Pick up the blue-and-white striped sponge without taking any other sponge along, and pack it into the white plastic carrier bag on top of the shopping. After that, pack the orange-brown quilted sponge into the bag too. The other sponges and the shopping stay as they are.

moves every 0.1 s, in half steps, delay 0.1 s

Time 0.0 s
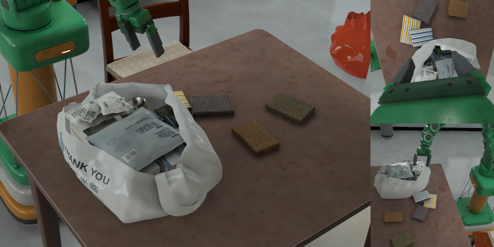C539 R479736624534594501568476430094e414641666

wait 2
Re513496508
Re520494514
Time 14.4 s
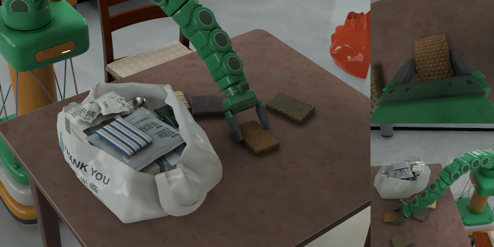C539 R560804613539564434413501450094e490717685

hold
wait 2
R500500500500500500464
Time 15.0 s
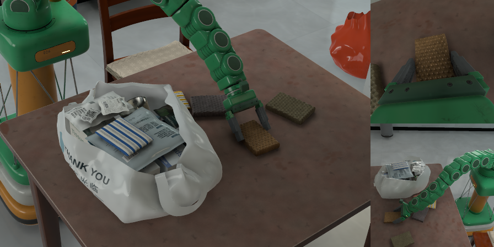C539 R560804613539564434413501450076e490717685

R500500500
hold
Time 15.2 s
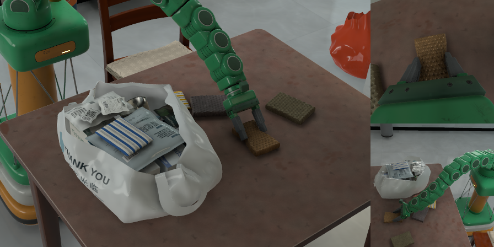C539 R560804613539564434413501450059e490717685

hold
R500498500
R500494500
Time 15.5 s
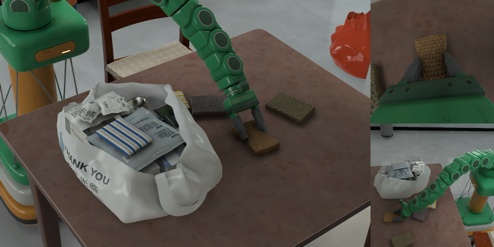C539 R560804613539564434413501450059e490717685

R498474500
R496452499
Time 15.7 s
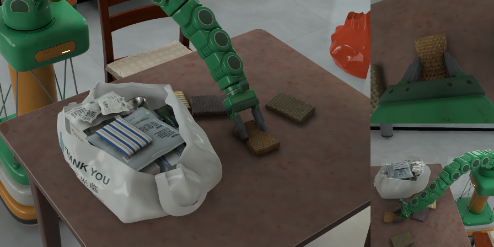C539 R560802613539564434413501450059e490715685

R492426497
R483410494
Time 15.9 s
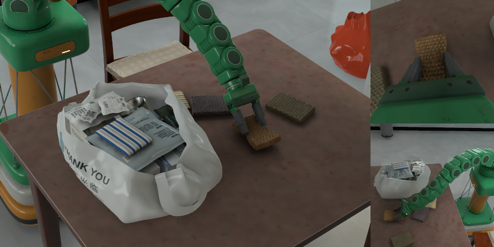C539 R559794613539564434413501450059e488709684

R477396493
R470394490
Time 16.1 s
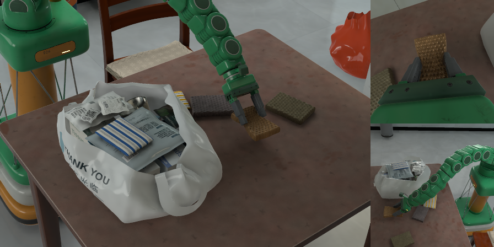C539 R557784612539564434413501450059e483699683

R473402491
R475420491
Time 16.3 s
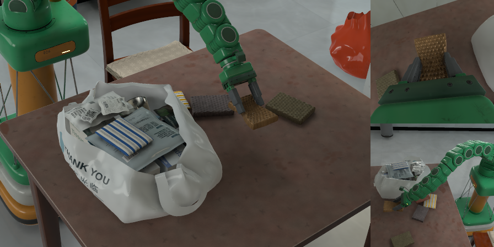C539 R554773611539564434413501450059e479690681

R485454496
hold
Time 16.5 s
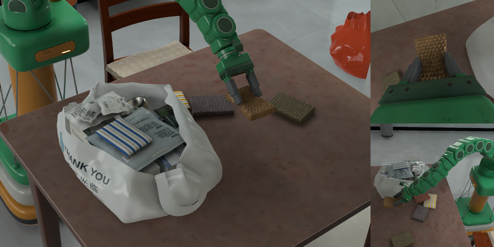C539 R552767610539564434414501450059e476686681

hold
hold
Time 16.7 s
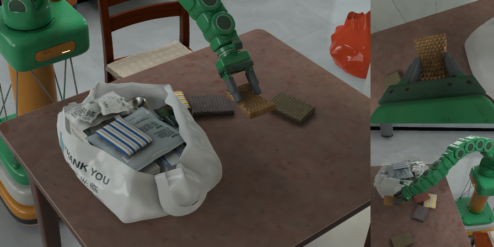C539 R552767610539564434413501450059e476686681

R477484491500498500500
R453468482500494500500
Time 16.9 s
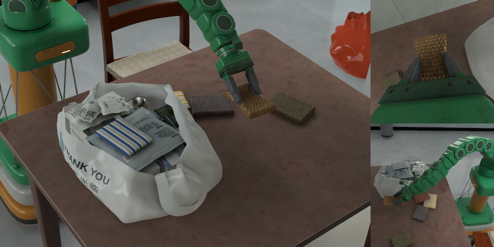C539 R550766610539564434414501449059e474684680

R434456474500492500500
R421450470500492500500
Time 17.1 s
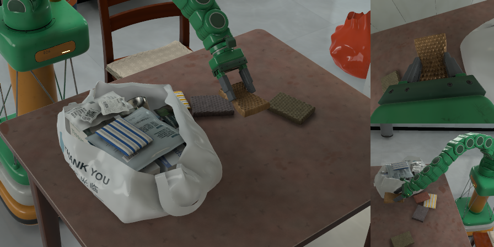C539 R543761607541564435415500447059e466679676

R413450467502490502500
R409448464502488502500
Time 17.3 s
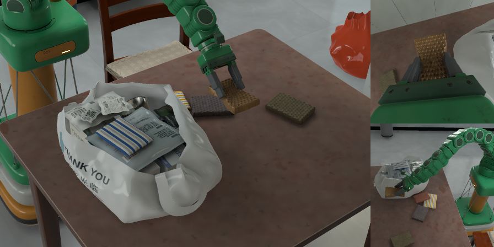C539 R536757604542564436416500445059e461677673

R405456464500488500500e394452457
R400462463500490500500
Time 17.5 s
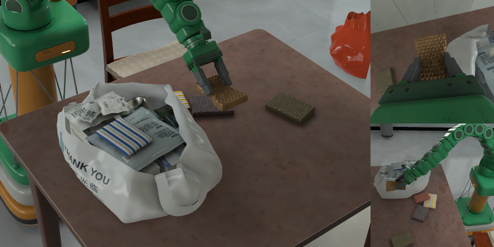C539 R524751599546564438420500440059e444669666

R396476461502490502500
R396488461502488502500
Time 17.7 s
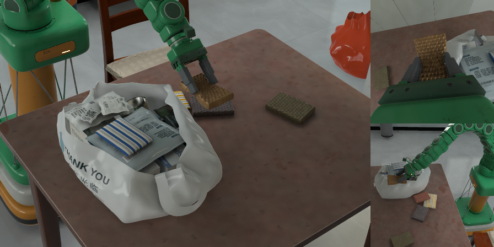C539 R513748595547565440422500438059e433666662

R396498459502488500500
R396514461502488500500
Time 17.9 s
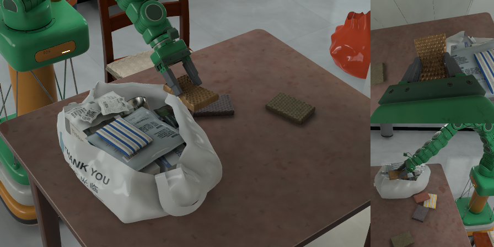C539 R502748591550565443425500434059e421665657

R398528463500488502500
R407536466500488500500
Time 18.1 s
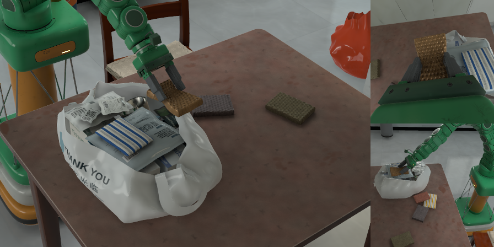C539 R494750588552565444427500432059e415665654

R430550475
R458564485
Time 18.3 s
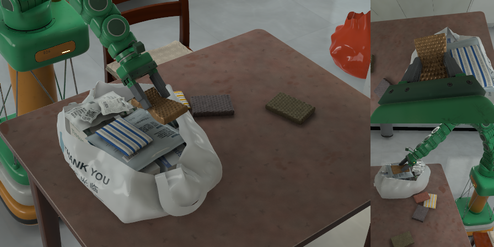C539 R485754584554565446430500429059e404669650

R481560494502500502500
R494544499
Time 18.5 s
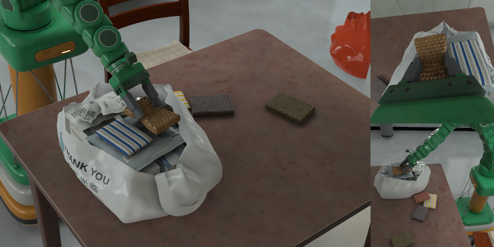C539 R481762583555565447430500429059e396679645

R500524500
hold
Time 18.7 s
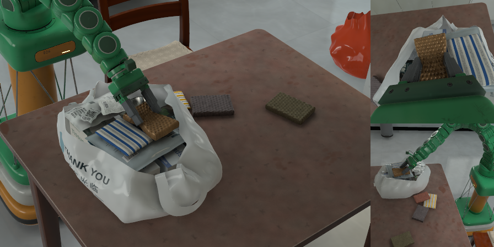C539 R481765583554565447430500429059e396682645

hold
R500500502
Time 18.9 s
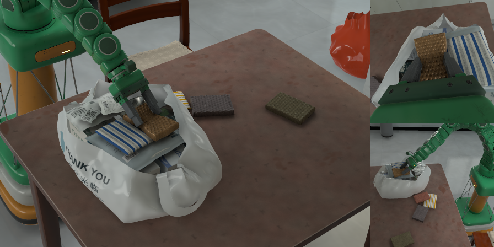C539 R481765583554565447430500429059e396682645

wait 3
R500500500500500500535
hold
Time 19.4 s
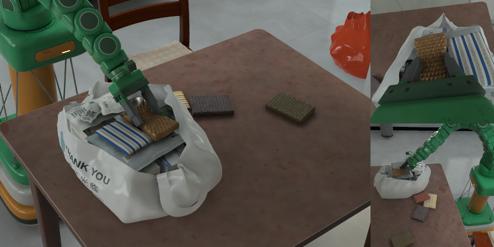C539 R481765583554565447430500429059e396682645

hold
hold
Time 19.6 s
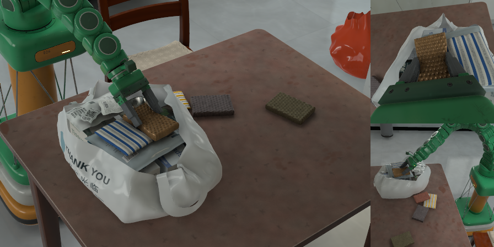C539 R481765583554565447430500429080e396682645

R500500500
hold
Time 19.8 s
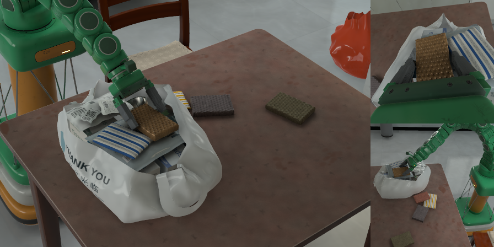C539 R481765583554565447430500429094e396682645

R500496500
R498480502
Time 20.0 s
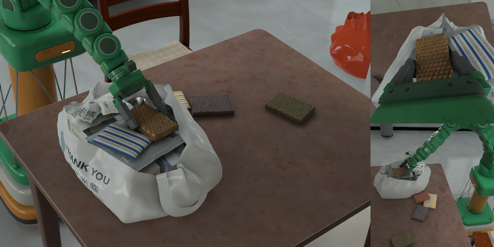C539 R481765583554565447430500429094e396682645

R495460505
R488440514
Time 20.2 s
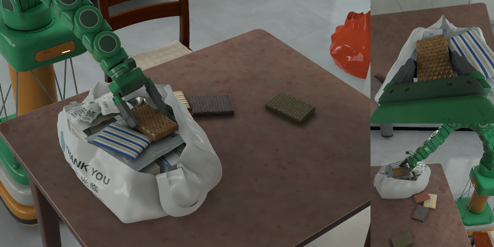C539 R481761583554565447430500429094e396678646

R479426523
R470418530
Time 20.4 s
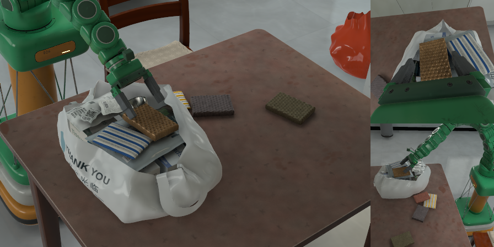C539 R479753586554565447430500429094e395670649

R462420535
R464432533
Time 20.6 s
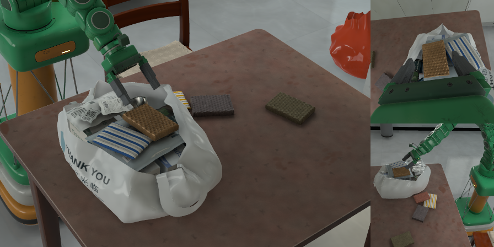C539 R474745589554565447430500429094e393660655

R474446530
R484470516
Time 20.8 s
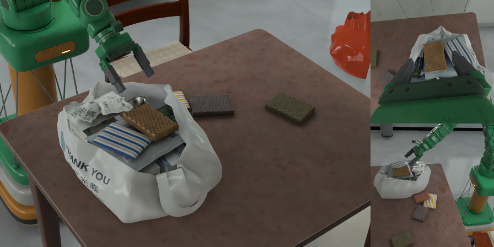C539 R471739593554565447430500429094e393653660

hold
hold
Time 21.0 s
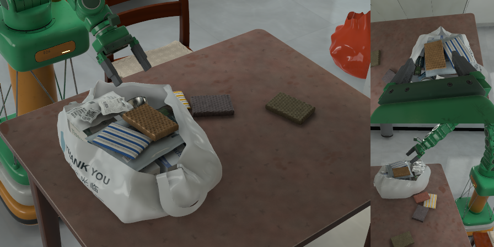C539 R471738593554565447430500429094e394651662

hold
hold
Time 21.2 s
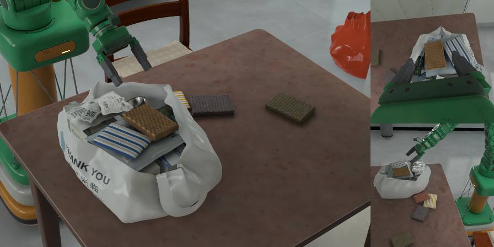C539 R471738593554565447430500429094e394651662

hold
hold
